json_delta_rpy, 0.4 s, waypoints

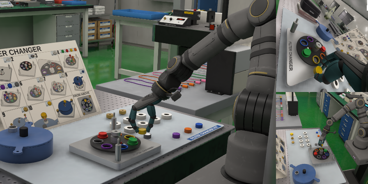R 448 -59 69, -1 -1 -100, 81 58 -1, 19, tips 12 23 104, 20 54 105, 5 54 105. Base. Camera -357 995 537, 60 -76 -26, -78 -63 4

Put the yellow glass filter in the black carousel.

{"arm": {"position": {"x": 17.4, "y": 38.1, "z": -1.8}, "rotation": {"roll": 0.2, "pitch": -0.2, "yaw": 3.9}, "grip": 0.05, "thumb": {"thumb_x": 1.0, "thumb_y": 9.0, "thumb_z": -2.0}, "index": {"index_x": -1.0, "index_y": -5.0, "index_z": -1.0}, "middle": {"middle_x": -0.1, "middle_y": -3.6, "middle_z": -1.2}}, "base": {"forward": 0.0, "left": 0.1, "turn_left": 0.0}}
